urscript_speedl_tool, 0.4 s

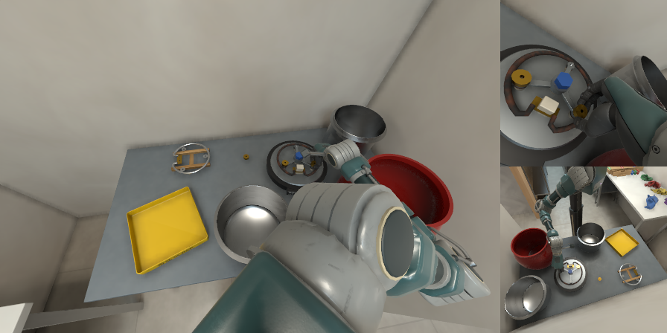R 267 631 439, 1 100 -1, 8 1 100, 20, tips 16 30 124, 23 65 125, 7 65 125, -10 40 60, -21 40 55. Base. Head -48 56. Camera 733, 0 83 56, 100 0 0

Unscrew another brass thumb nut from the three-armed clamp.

speedl(in_tool([0.000, 0.000, 0.000, 0.00, 0.01, -0.03]), a=5)
rq_move(243)
set_thumb([0.000, -0.005, 0.003])
set_index([0.000, 0.003, 0.002])
set_middle([-0.001, 0.003, 0.002])
set_ring([0.000, 0.002, -0.006])
set_little([-0.001, 0.003, -0.006])
set_base([0.000, 0.000, 0.000])
set_head([0.00, 0.00])
